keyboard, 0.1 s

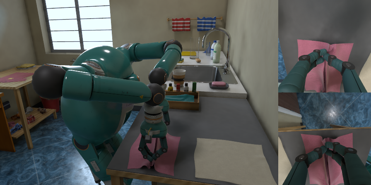R 34 480 642, -1 100 1, -97 -1 23, 0, tips 0 -2 143, 12 9 144, -12 7 146. L 65 477 825, 0 100 0, 97 0 -23, 0, tips 0 5 143, 12 -2 147, -12 -8 143. Base. Camera 524, -1 35 94, 100 4 0

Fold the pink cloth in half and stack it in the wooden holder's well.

R> r5 q1 L> a1 r6
